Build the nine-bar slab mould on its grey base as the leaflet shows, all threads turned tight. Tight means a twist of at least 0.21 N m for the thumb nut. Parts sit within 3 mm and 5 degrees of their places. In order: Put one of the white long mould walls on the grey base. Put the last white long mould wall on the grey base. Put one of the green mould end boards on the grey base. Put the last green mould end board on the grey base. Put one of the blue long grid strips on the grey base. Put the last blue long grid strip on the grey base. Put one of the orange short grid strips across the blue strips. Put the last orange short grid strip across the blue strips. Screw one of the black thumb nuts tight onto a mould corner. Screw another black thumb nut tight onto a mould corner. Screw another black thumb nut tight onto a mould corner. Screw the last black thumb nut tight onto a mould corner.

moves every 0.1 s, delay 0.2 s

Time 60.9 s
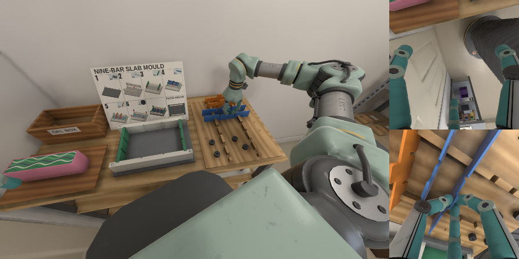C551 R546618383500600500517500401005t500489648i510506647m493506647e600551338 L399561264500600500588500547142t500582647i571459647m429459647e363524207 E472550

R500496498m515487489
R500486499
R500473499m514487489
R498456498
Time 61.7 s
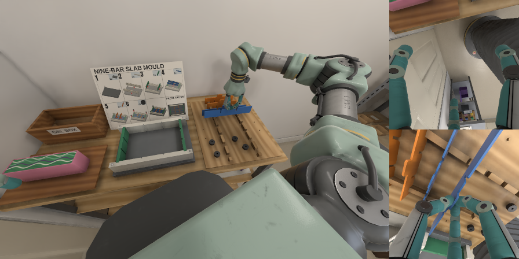C551 R545610382500600500517500401001t500491647i506506646m494506646e600547338 L399561264500600500588500547142t500582647i571459647m429459647e363524207 E472550

R444479476
R438490474
R436496473
R436498473
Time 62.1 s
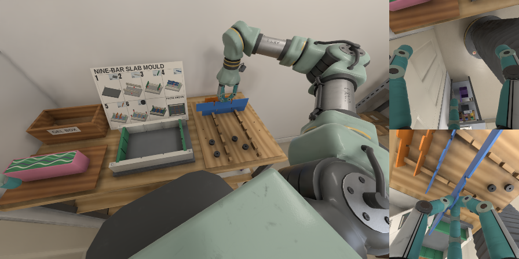C551 R535594378500600501517501402001t500491647i506506646m494506646e593540342 L399561264500600500588500547142t500582647i571459647m429459647e363524208 E472550

R436499473501500501500
R436499472
R436499472501499501500
R436499472
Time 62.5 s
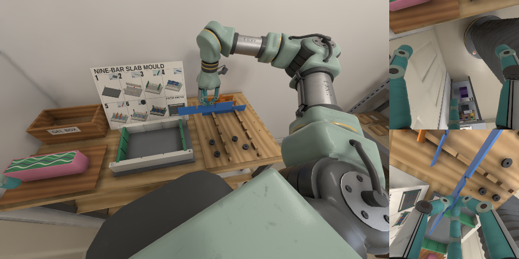C551 R514593370500600501518501402001t500491647i506506646m494506646e579539348 L399561264500600500588500547142t500582647i571459647m429459647e364523207 E472550

R436498473
R436498473
R436499473
R436499473501499500500
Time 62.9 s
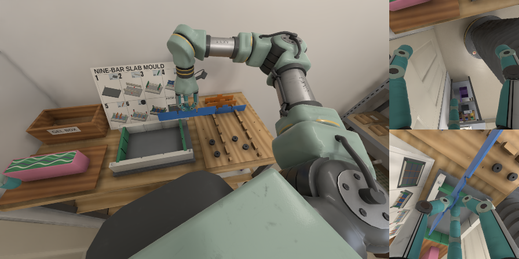C551 R493593362500600502518502402001t500491647i506506646m494506646e560538353 L399561264500600500588500547142t500582647i571459647m429459647e364523207 E472550

R437500473
R440506474
R445513476501500501500
R460521483
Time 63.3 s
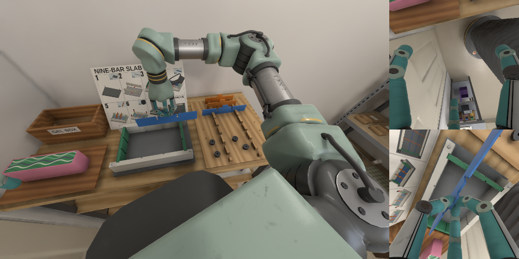C551 R469593352500600502519502402001t500491647i506506646m494506646e539538354 L399561264500600500588500547142t500582647i571459647m429459647e364523207 E472550

R477523489
R491517495
R498509498
hold
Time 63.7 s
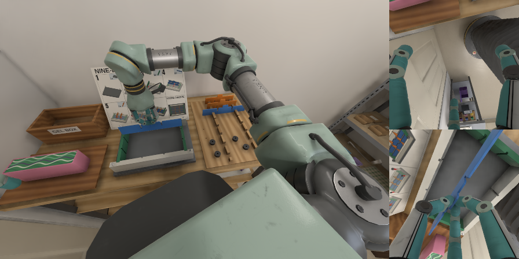C551 R454599346500600503519503402001t500491647i506506646m494506646e524541352 L400561264500600500588500547142t500582647i571459647m429459647e364523208 E472550

hold
hold
hold
hold
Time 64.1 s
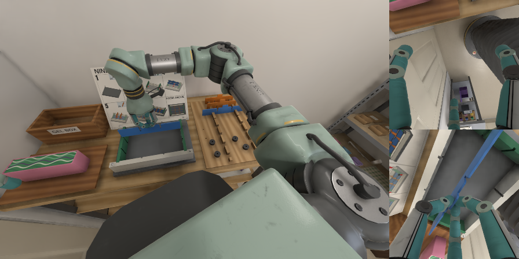C551 R453601346500600503519503402001t500491647i506506646m494506646e523543352 L400561264500600500588500547142t500582647i571459647m429459647e364523207 E472550

R503498500
R504498500
hold
hold
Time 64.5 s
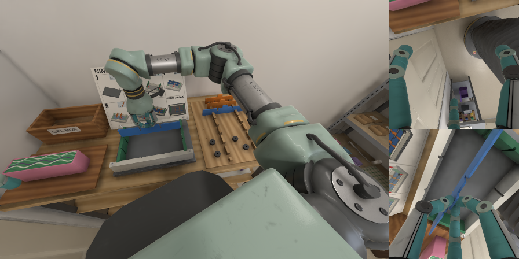C551 R453601346500600503519503402001t500491647i506506646m494506646e523543352 L400561264500600500588500547142t500582647i571459647m429459647e364523207 E472550

hold
R501499500502500501500
R501500500503499501500
R501501500504499501500
R501502500
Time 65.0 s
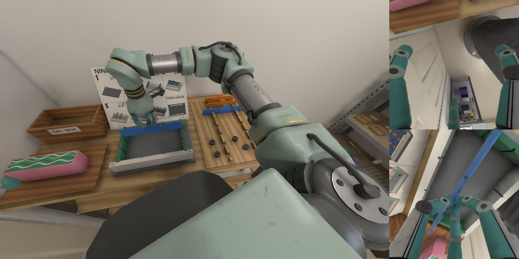C551 R453601346499600504519504402001t500491647i506506646m494506646e524543352 L400561264500600500588500547142t500582647i571459647m429459647e364523207 E472550

R501504500502500500500
R501506499
R501507499
R501507499
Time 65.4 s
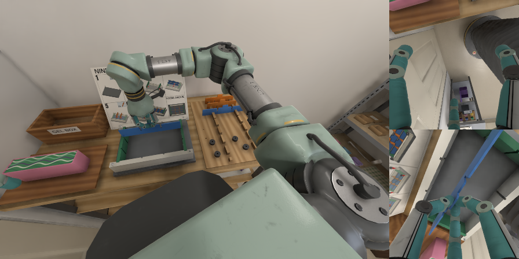C551 R453603346499600507520507402001t500491647i506506646m494506646e523543352 L399561264500600500588500547142t500582647i571459647m429459647e364523208 E472550

hold
hold
hold
hold
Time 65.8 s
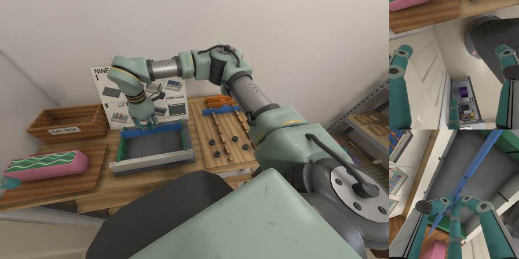C551 R453605346499600507520507402001t500491647i506506646m494506646e523545352 L400561264500600500588500547142t500582647i571459647m429459647e364523207 E472550

R502505499
R502512500
R502519500
R501522500
R501522499
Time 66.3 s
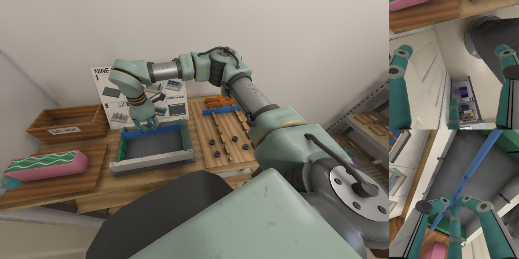C551 R453607346499600507520507402001t500491647i506506646m494506646e523546353 L400561264500600500588500547142t500582647i571459647m429459647e364523208 E472550

R501520499
R501513499
hold
hold
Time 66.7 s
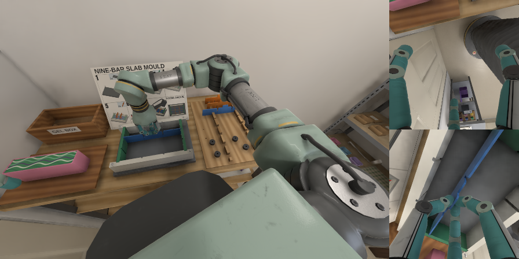C551 R453615346499600507520507402001t500491647i506506646m494506646e523551353 L400561264500600500588500547142t500582647i571459647m429459647e364523207 E472550

R502500499
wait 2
Rt500508496i492494495m508494495
R502499500t500500501i499500500m501500500
R502498500t500499500i501501500m499501500
